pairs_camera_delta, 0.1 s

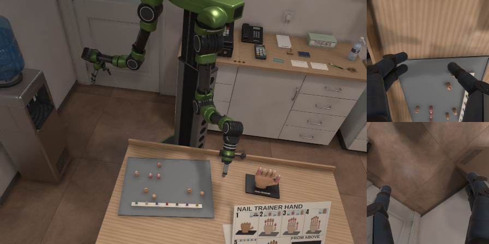R -610 -336 2136, -6 70 71, -72 46 -51, 126, tips 0 -75 146, 12 74 147, -12 74 147. L 209 231 1447, -4 67 75, -17 73 -66, 69, tips 0 44 145, 12 -42 146, -12 -43 146. Base. Camera 2182, 6 -70 -71

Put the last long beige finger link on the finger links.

R: position x=+0 y=+0 z=+0 rotation rx=-0.1 ry=+0.0 rz=+0.0 | L: position x=-92 y=+2 z=+11 rotation rx=-1.4 ry=+8.9 rz=+10.1 grip=+1 thumb thumb_x=+0 thumb_y=+0 thumb_z=+0 index index_x=+0 index_y=+0 index_z=+0 middle middle_x=+0 middle_y=+0 middle_z=+0 | base forward=+0 left=+0 turn_left=+0.0
